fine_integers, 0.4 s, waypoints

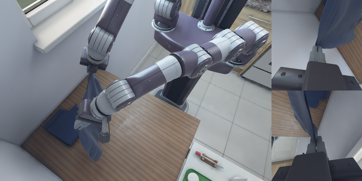R 516 -285 424, 4 -43 -90, 53 -76 38, 7. L 715 -150 427, 50 -47 -73, -42 61 -67, 2. Base. Camera 752 96 957, -43 -27 -86, -58 82 3
51616,-28457,42415,25990,7552,-1207,699,71505,-15032,42742,-8633,24996,-9198,192,0,0,0

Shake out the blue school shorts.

51528,-28328,42503,25992,7552,-1206,719,71515,-15044,42748,-8613,24989,-9207,0,8,6,2
